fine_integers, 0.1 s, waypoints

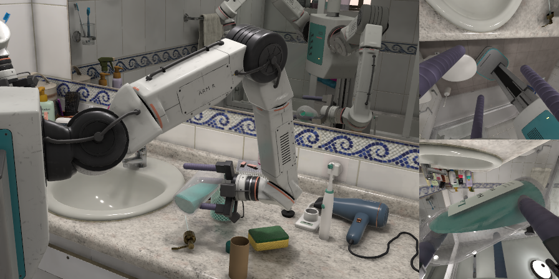R 394 -520 1011, 61 78 -10, -57 35 -74, 100. L 566 -95 1138, -22 -21 -95, -54 -79 30, 116. Camera -753 -169 1551, 89 -31 -33, -32 -95 4
39435,-51997,101124,-12801,10748,542,10026,56588,-9492,113793,27277,-8600,-2207,11600

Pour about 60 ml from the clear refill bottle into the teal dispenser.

40014,-52682,102347,-11589,11346,1961,9391,56557,-9477,113803,27333,-8506,-2221,11600
